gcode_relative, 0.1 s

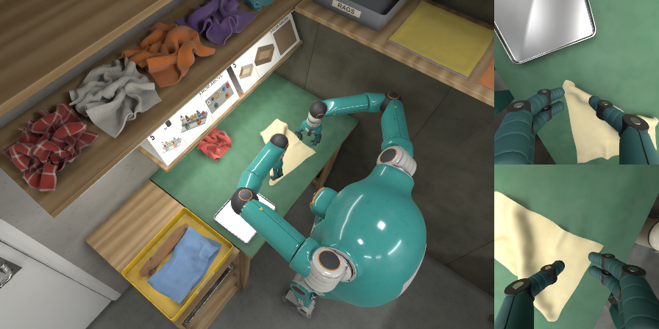R 404 -326 91, 6 -2 -100, -95 -32 -5, 35, tips 0 -27 146, 12 25 147, -12 26 147. L 435 -85 95, 7 0 -100, 92 -38 6, 35, tips 0 27 146, 12 -26 146, -12 -26 147. Base. Camera 65 584 1422, 31 -41 -86, -79 -62 1

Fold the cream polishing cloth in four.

T1 G91 G1 X-2.8 Y-1.2 Z-3.6 A0.3 B0.4 C-4.0 S34.6
T2 G91 G1 X-1.7 Y-0.4 Z-3.5 A0.0 B0.5 C3.5 S35.4
